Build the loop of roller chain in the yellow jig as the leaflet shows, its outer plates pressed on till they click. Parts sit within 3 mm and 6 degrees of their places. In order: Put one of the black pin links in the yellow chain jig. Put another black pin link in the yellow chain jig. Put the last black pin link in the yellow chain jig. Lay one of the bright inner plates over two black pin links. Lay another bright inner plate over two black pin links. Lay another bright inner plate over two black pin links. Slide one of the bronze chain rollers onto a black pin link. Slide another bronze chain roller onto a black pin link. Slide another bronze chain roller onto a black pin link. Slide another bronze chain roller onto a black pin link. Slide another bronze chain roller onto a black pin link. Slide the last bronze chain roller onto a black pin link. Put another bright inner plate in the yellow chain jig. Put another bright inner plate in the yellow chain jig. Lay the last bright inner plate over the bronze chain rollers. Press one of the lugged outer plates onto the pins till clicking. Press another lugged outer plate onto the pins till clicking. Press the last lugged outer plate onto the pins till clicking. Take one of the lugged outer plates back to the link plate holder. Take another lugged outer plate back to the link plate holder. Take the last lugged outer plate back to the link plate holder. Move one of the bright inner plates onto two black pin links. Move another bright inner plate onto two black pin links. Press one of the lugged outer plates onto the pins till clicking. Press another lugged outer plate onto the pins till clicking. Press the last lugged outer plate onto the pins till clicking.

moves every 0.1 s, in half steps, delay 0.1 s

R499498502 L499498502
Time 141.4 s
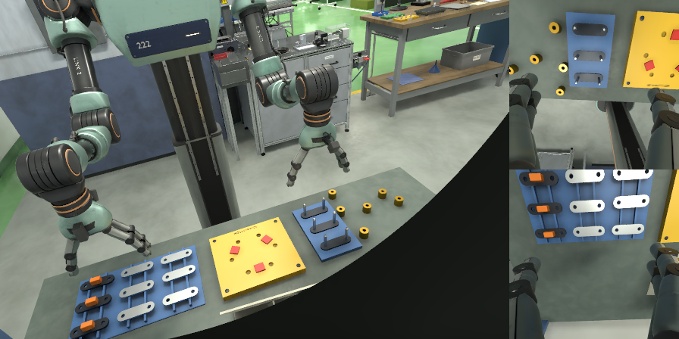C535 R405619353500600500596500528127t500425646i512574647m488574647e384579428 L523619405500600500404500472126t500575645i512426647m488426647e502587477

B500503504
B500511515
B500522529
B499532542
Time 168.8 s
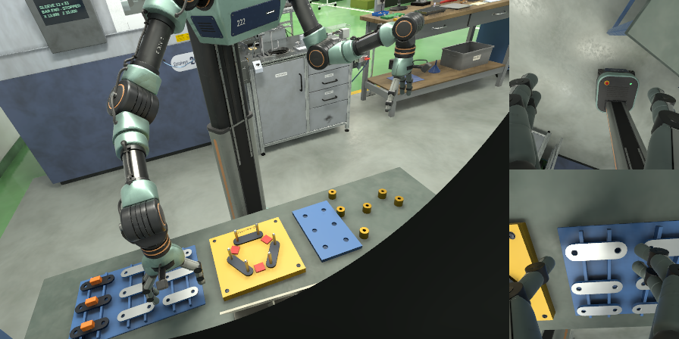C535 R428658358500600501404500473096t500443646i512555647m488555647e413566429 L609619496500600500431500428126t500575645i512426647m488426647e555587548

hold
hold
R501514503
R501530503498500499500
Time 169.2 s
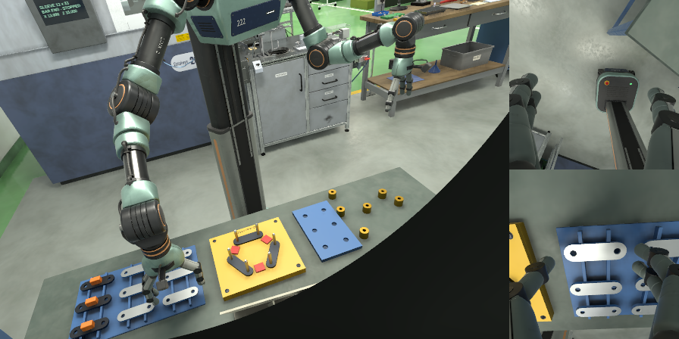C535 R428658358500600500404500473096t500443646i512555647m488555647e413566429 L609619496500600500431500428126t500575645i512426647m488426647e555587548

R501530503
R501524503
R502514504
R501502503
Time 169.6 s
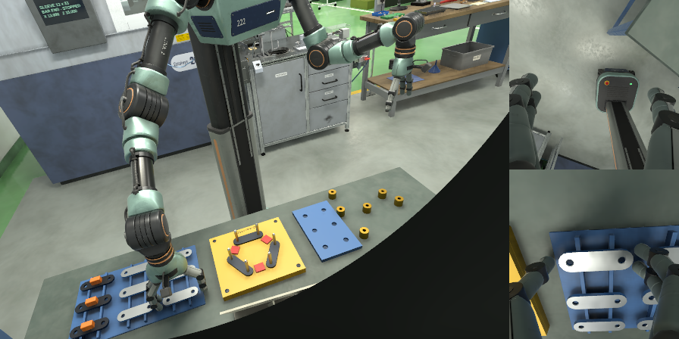C535 R429666358500600500404500473096t500443646i512555647m488555647e419569428 L609619496500600500431500428126t500575645i512426647m488426647e555587548

R498496503
hold
hold
hold
Rt500509500i500493500m500491500
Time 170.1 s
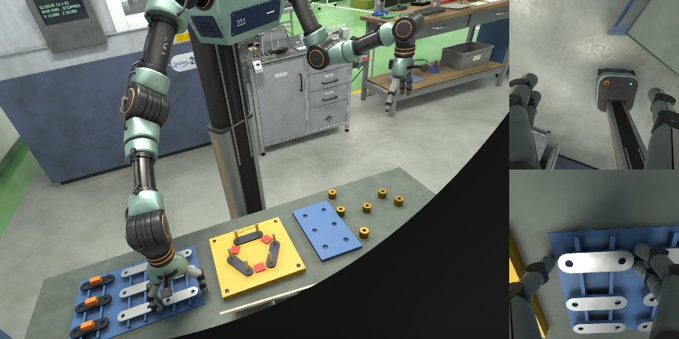C535 R428666358500600500404500473096t500443646i512555647m488555647e419569428 L609619496500600500431500428126t500575645i512426647m488426647e555587548

Rt500513500i500489500m500488500
Rm500488500
Rt500499500i500501500m500499500
Rt500501500i500499500m500497500
Rt500506500i500496500m500493500
Rt500510500i500493500m500491500
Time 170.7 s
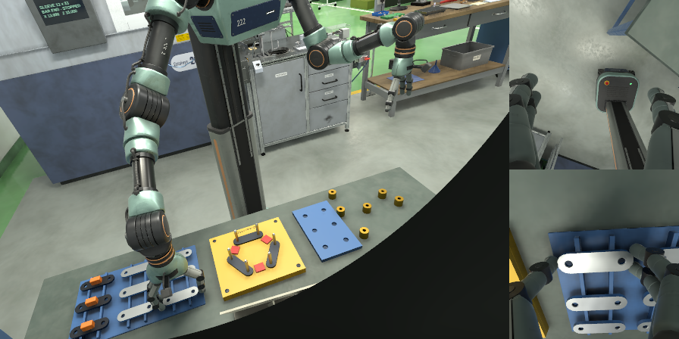C535 R428666358500600500404500473084t500448646i512550647m488549646e419569428 L609619496500600500431500428126t500575645i512426647m488426647e555587548

hold
R501490503t500512500i500491500m500489500
R501476503
R503458507m500489500
R513442516
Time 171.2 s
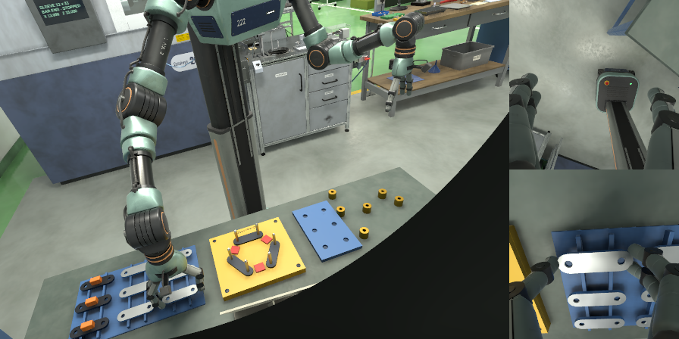C535 R429663358500600500404500473082t500449646i512548647m488548647e417568429 L609619496500600500431500428126t500575645i512426647m488426647e555587548

R531442533500484500500
R551458553500454500500
R564472566501432498500
R568480567501426498500
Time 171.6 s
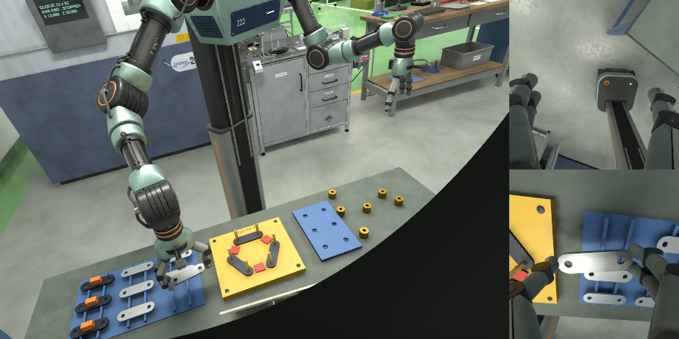C535 R437653367500600499413499452082t500449646i512548647m488547647e405565433 L609619496500600500431500428126t500575645i512426647m488426647e555587548

R571484566500424500500
R571484566500424500500
R565484565503430499500
R556488556503442499500
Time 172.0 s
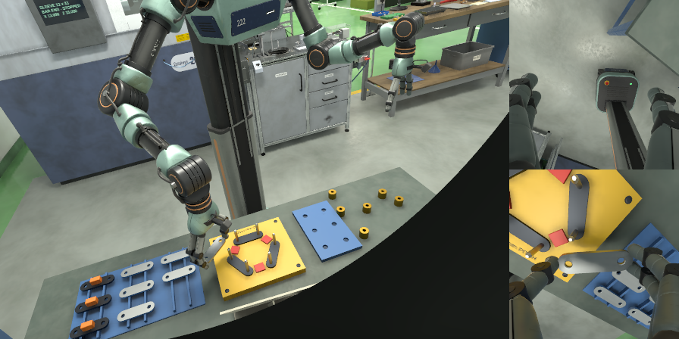C535 R451650379500600499447499415081t500449646i512547647m488547647e403567439 L609619496500600500431500428126t500575645i512426647m488426647e555587548

R545494544501460498500
R531502530500482500500
R517504518
hold
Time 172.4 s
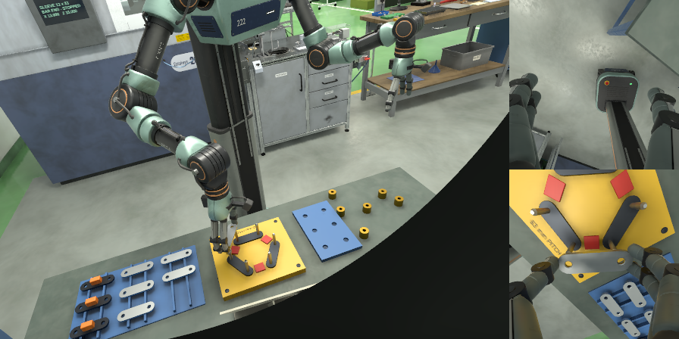C535 R461649389500600500476500403081t500449646i512547647m488547647e406573444 L609619496500600500431500428126t500575645i512426647m488426647e555587548

R501498503
hold
hold
hold
R501504503500502500500
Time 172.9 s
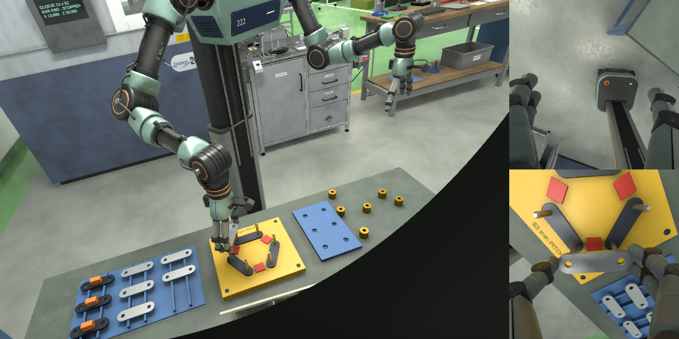C535 R461650389500600500476500403081t500449646i512547647m488547647e406574444 L609619496500600500431500428126t500575645i512426647m488426647e555587548

R501512503500504500500
R499514504
R499514504
R501516503
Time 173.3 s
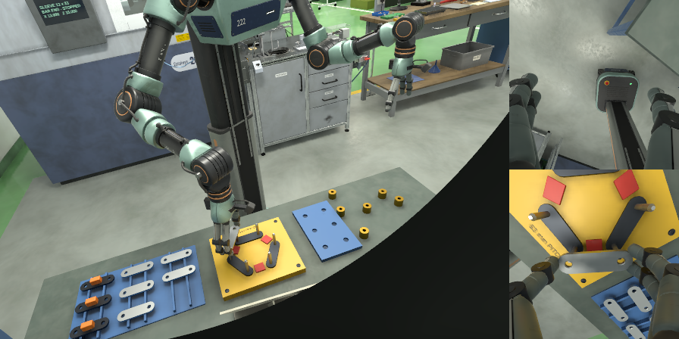C535 R461652389500600500474500403081t500449646i512547647m488547647e408575445 L609619496500600500431500428126t500575645i512426647m488426647e555587548

R501520503
R501526503
R501530503
R499524502
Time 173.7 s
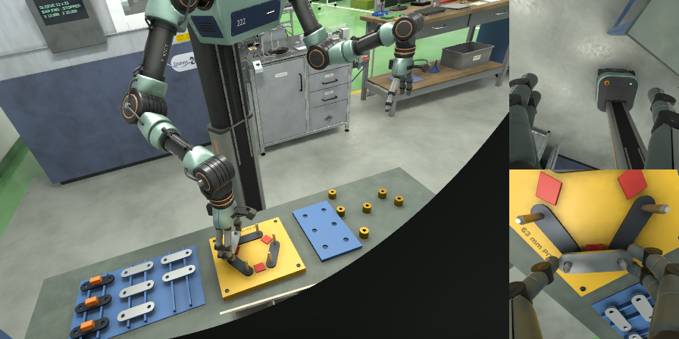C535 R462658389500600500474500403081t500449646i512547647m488547647e411578447 L609619496500600500431500428126t500575645i512426647m488426647e555587548

R498516503
R499506502498500499500
hold
hold
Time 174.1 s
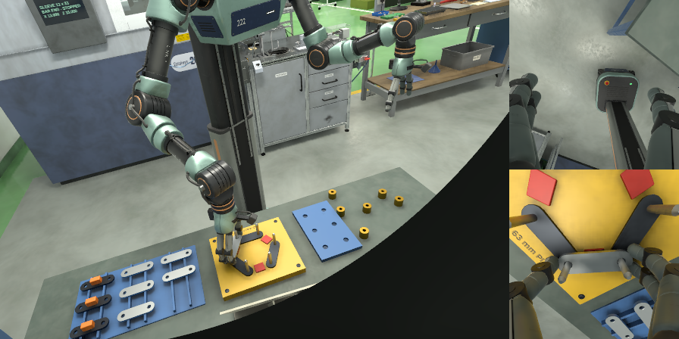C535 R462662389500600500474500403081t500449646i512547647m488547647e413579448 L609619496500600500431500428126t500575645i512426647m488426647e555587548

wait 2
Rt500510500i500495500m500492500
R499494502t500503500i500498500m500497500
R499478502t500499500i500501500m500501500
R496460502t500498500i500502500m500502500
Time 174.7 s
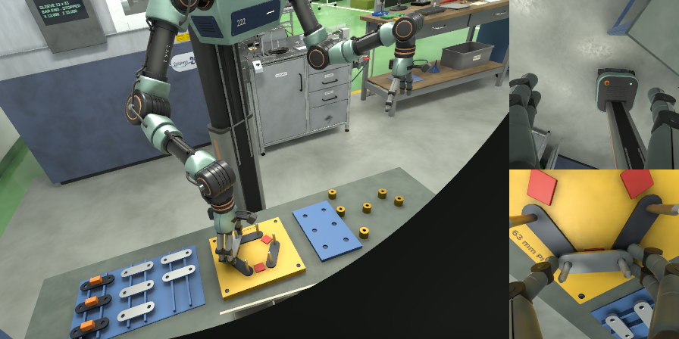C535 R462661389500600500474500403082t500449646i512548647m488548647e412579448 L609619496500600500431500428126t500575645i512426647m488426647e555587548

R485444497t500497500i500503500m500503500
R468436491500506500500t500496500i500504500m500504500
R446460483500530500500t500496500i500506500m500506500
R432490476501558498500m500505500
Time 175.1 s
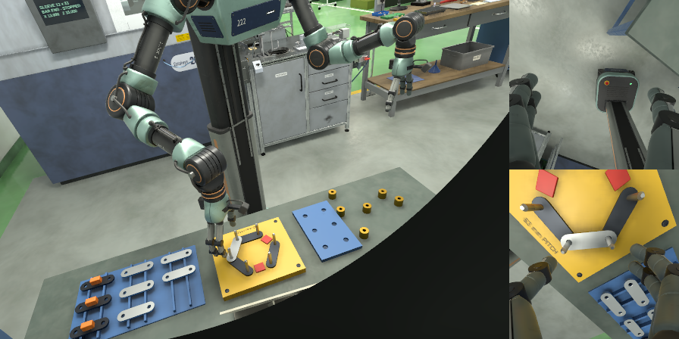C535 R457649388500600499469499405090t500445646i512551647m488551647e404572444 L609619496500600500431500428126t500575645i512426647m488426647e555587548

R427508473501570498500
R424514474500572500500
R426516475500572500500
R426518475500570500500
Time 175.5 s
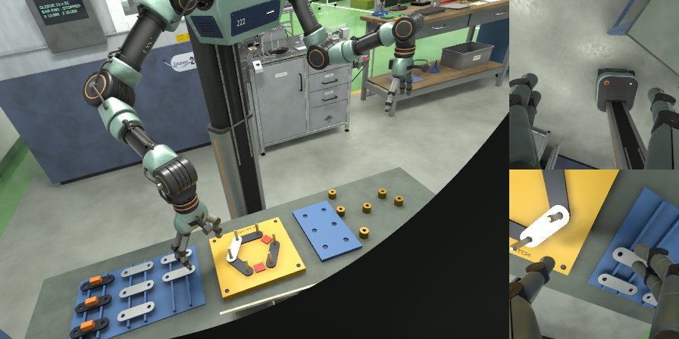C535 R440652382500600500426500433095t500443646i512555647m488555647e396561439 L609619496500600500431500428126t500575645i512426647m488426647e555587548

R431518478500562500500
R442518483499548502500
R456518487499530502500
R474516492
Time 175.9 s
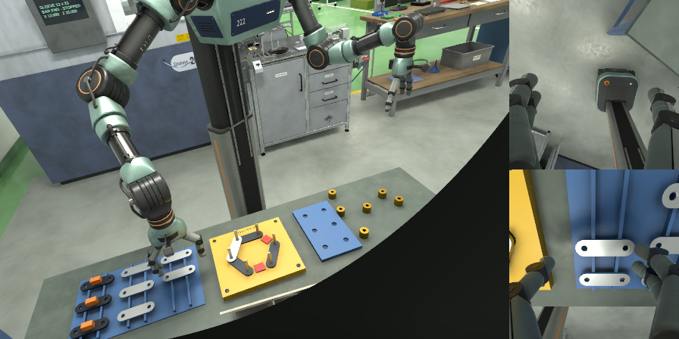C535 R426656376500600500405500470095t500443646i512555647m488555647e394558438 L609619496500600500431500428126t500575645i512426647m488426647e555587548

R491508499
hold
hold
R499514502
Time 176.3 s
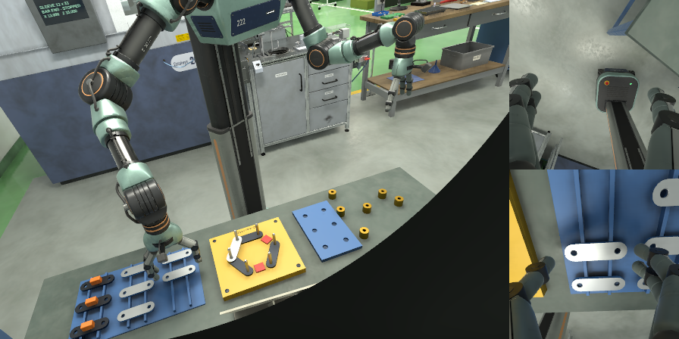C535 R424658375500600500404500472095t500443646i512555647m488555647e395559438 L609619496500600500431500428126t500575645i512426647m488426647e555587548

R499530502
R501532503
R501524503
R501514503
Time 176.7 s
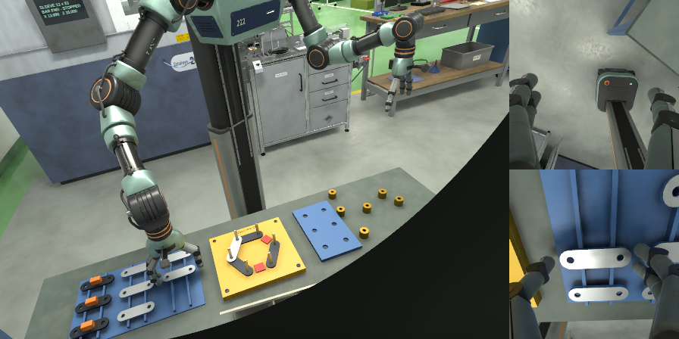C535 R424664375500600500404500471095t500443646i512555647m488555647e399564439 L609619496500600500431500428126t500575645i512426647m488426647e555587548

hold
hold
hold
Rt500511500i500493500m500492500
Rt500514500i500489500m500488500
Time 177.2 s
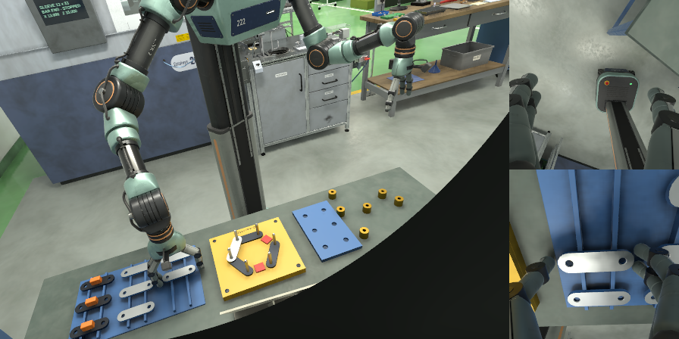C535 R424666375500600500404500471095t500443646i512555647m488555647e400566439 L609619496500600500431500428126t500575645i512426647m488426647e555587548

Ri500489500m500488500
Rt500498500i500501500m500501500
Rt500503500i500499500m500498500
Rt500508500i500495500m500495500
R501490503t500510500i500494500m500493500
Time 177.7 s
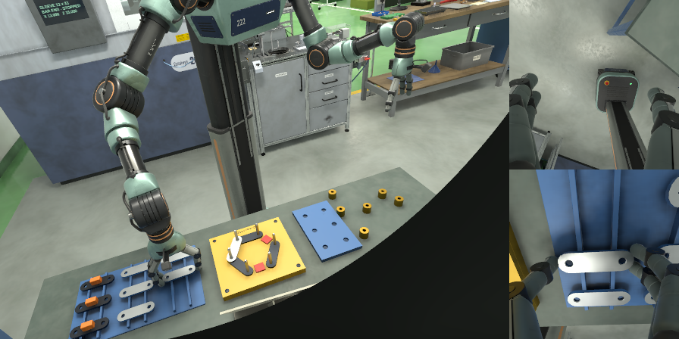C535 R424666375500600500404500471084t500449646i512550647m488550647e400566439 L609619496500600500431500428126t500575645i512426647m488426647e555587548

R501476503t500512500i500490500m500490500
R503454502m500489500
R513432502t500511499
R545430501m500490500
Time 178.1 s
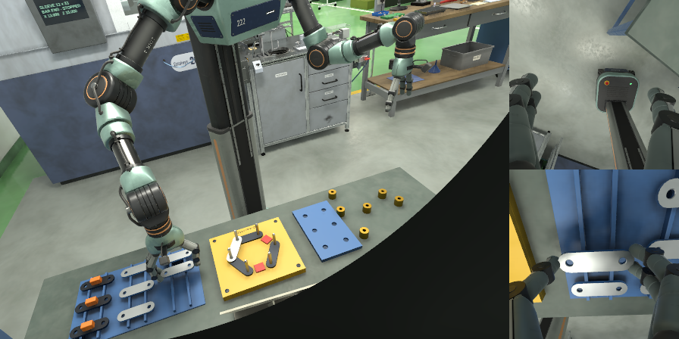C535 R425661375500600500404500471082t500451646i512549647m488549647e397562438 L609619496500600500431500428126t500575645i512426647m488426647e555587548

R588448501
R616468498
R628482496
R625490496
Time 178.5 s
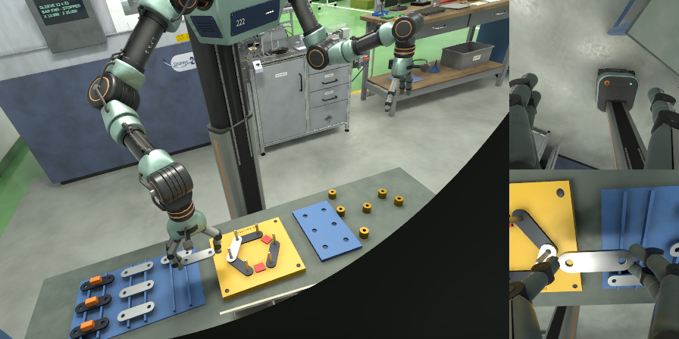C535 R441650375500600500404500471082t500451645i512549647m488549647e399562436 L609619496500600500431500428126t500575645i512426647m488426647e555587548

R622490497
R606492499500502500500
R587496500
R568500502
